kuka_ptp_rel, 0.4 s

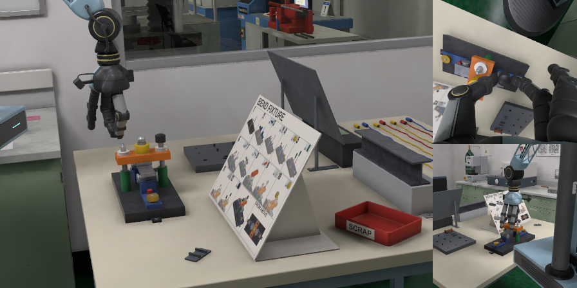R joints 14 10 20 133 -5 38 -118, 499 43 184, 0 1 -100, -62 78 1, 22, tips 0 -25 175, 30 96 176, 0 20 177, -30 95 176. Torso joints 474. Base. Camera 1009 -1709 642, -13 95 -27, 99 12 -4

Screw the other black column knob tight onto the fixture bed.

PTP_REL {A1 4.72, A2 0.85, A3 -0.90, A4 -4.37, A5 0.69, A6 3.55, A7 -12.03}
GRIP(7.2)
